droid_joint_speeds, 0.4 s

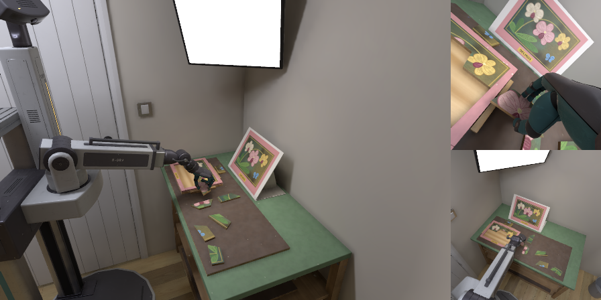R joints -16 75 26 -5 -39 8, 626 173 77, 0 0 -100, 98 19 0, 44, tips 15 15 122, 23 75 123, 6 75 123, -8 28 65, -16 31 56. Torso joints 706. Base. Camera 491 -1055 868, 18 89 -42, 98 -20 0

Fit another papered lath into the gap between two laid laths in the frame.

[-0.58, 0.04, 0.077, -0.50, -0.15, 0.84, 0.68, -0.003, 0.000, 0.000, 0.000, 0.000, 0.000, 0.000, 0.000, 0.000, 0.000, 0.000, 0.000, 0.000, 0.000, 0.000, 0.000, 0.000, 0.000, 0.000]
